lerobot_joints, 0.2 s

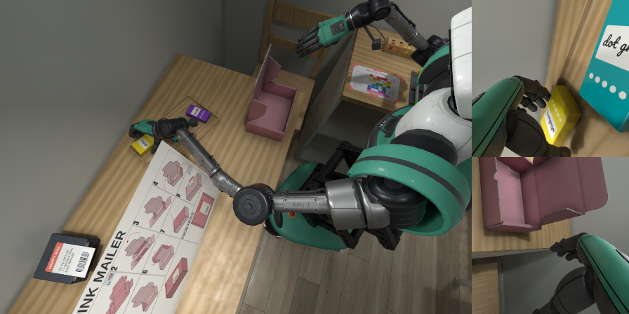R joints 24 56 -6 133 67 -75 -32, 460 -207 969, 42 -15 -89, 39 92 3, 96, tips 15 -13 123, 21 105 124, 4 107 125, -13 107 121, -28 104 103. L joints 61 39 -46 57 22 -49 1, 710 447 826, 13 55 -83, -99 16 -5, 71, tips 15 -4 125, 20 -91 125, 4 -88 125, -13 -89 121, -28 -86 109. Torso joints 225. Base. Camera 238 504 1570, 23 -29 -93, -75 -66 2
{"right_j1.pos": 24.2, "right_j2.pos": 56.1, "right_j3.pos": -6.0, "right_j4.pos": 132.9, "right_j5.pos": 66.8, "right_j6.pos": -74.7, "right_j7.pos": -32.1, "right_grip.pos": 100, "right_thumb_x.pos": 15.2, "right_thumb_y.pos": -12.6, "right_thumb_z.pos": 122.9, "right_index_x.pos": 21.2, "right_index_y.pos": 105.3, "right_index_z.pos": 124.4, "right_middle_x.pos": 4.1, "right_middle_y.pos": 106.6, "right_middle_z.pos": 125.4, "right_ring_x.pos": -12.6, "right_ring_y.pos": 106.7, "right_ring_z.pos": 121.1, "right_little_x.pos": -27.9, "right_little_y.pos": 103.6, "right_little_z.pos": 102.6, "left_j1.pos": 61.4, "left_j2.pos": 39.0, "left_j3.pos": -46.4, "left_j4.pos": 57.3, "left_j5.pos": 22.1, "left_j6.pos": -49.0, "left_j7.pos": 1.3, "left_grip.pos": 74, "left_thumb_x.pos": 15.1, "left_thumb_y.pos": -3.6, "left_thumb_z.pos": 124.7, "left_index_x.pos": 20.5, "left_index_y.pos": -91.1, "left_index_z.pos": 125.3, "left_middle_x.pos": 4.1, "left_middle_y.pos": -88.1, "left_middle_z.pos": 125.4, "left_ring_x.pos": -12.7, "left_ring_y.pos": -88.7, "left_ring_z.pos": 121.4, "left_little_x.pos": -27.5, "left_little_y.pos": -85.8, "left_little_z.pos": 109.2, "t1.pos": 224.9, "forward.pos": 0.0, "left.pos": 0.0, "turn_left.pos": 0.0}

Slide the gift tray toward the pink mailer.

{"right_j1.pos": 24.4, "right_j2.pos": 56.1, "right_j3.pos": -6.2, "right_j4.pos": 132.8, "right_j5.pos": 66.8, "right_j6.pos": -74.8, "right_j7.pos": -32.1, "right_grip.pos": 100, "right_thumb_x.pos": 15.7, "right_thumb_y.pos": -12.3, "right_thumb_z.pos": 122.7, "right_index_x.pos": 21.5, "right_index_y.pos": 104.7, "right_index_z.pos": 124.6, "right_middle_x.pos": 4.1, "right_middle_y.pos": 106.8, "right_middle_z.pos": 125.4, "right_ring_x.pos": -12.6, "right_ring_y.pos": 106.8, "right_ring_z.pos": 121.1, "right_little_x.pos": -28.1, "right_little_y.pos": 104.9, "right_little_z.pos": 102.3, "left_j1.pos": 61.6, "left_j2.pos": 38.4, "left_j3.pos": -46.5, "left_j4.pos": 56.1, "left_j5.pos": 21.3, "left_j6.pos": -48.0, "left_j7.pos": 1.6, "left_grip.pos": 69, "left_thumb_x.pos": 15.1, "left_thumb_y.pos": -6.6, "left_thumb_z.pos": 124.7, "left_index_x.pos": 21.1, "left_index_y.pos": -90.4, "left_index_z.pos": 126.0, "left_middle_x.pos": 4.1, "left_middle_y.pos": -83.1, "left_middle_z.pos": 125.4, "left_ring_x.pos": -12.7, "left_ring_y.pos": -83.7, "left_ring_z.pos": 121.4, "left_little_x.pos": -27.5, "left_little_y.pos": -80.8, "left_little_z.pos": 109.2, "t1.pos": 224.9, "forward.pos": 0.1, "left.pos": 0.0, "turn_left.pos": 0.0}
